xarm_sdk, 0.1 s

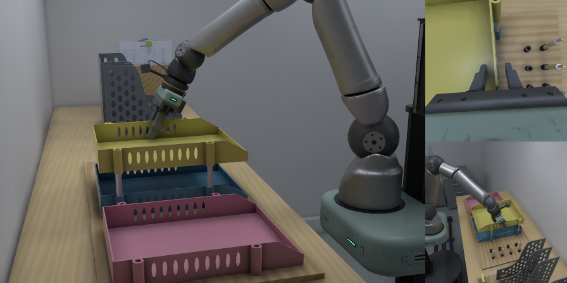R 534 -248 136, 48 1 -88, 3 -100 0, 34. Camera 683 1134 468, -21 -94 -25, -97 22 -1
arm.set_servo_cartesian([534.3, -248.4, 135.9, 180.0, -28.9, 1.7])
arm.set_gripper_position(261)

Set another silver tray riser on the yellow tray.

arm.set_servo_cartesian([533.6, -249.0, 137.9, 180.2, -28.8, 1.6])
